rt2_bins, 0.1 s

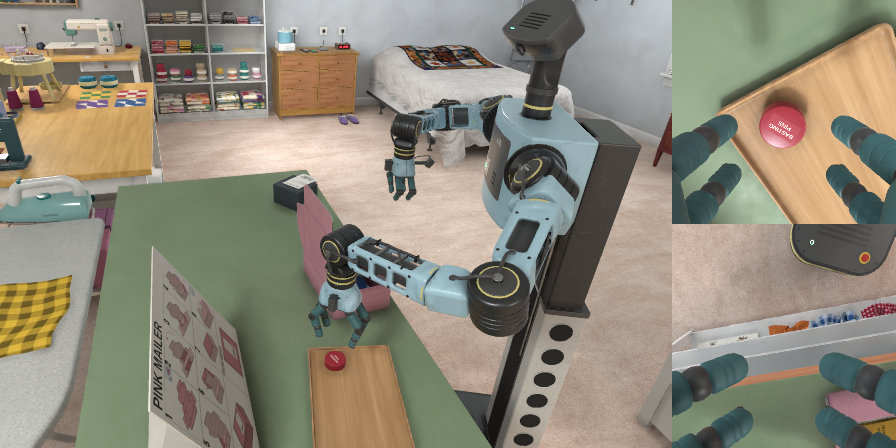R 326 -198 1029, 0 0 -100, -26 96 0, 37, tips 18 -27 111, 19 27 111, -19 26 111, -19 -26 111. L 439 322 948, -1 0 -100, -96 27 1, 58, tips 19 37 131, 19 -37 131, -19 -37 131, -19 38 131. Base. Camera 369 1104 1655, 10 -87 -49, -99 -13 4

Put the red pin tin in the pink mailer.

0 128 128 128 128 128 128 170 128 128 128 128 128 128 128 128 128 128 128 128 128 131 118 128 128 128 144 128 128 128 128 128 128 128 128 128 128 128 128 128 128 128
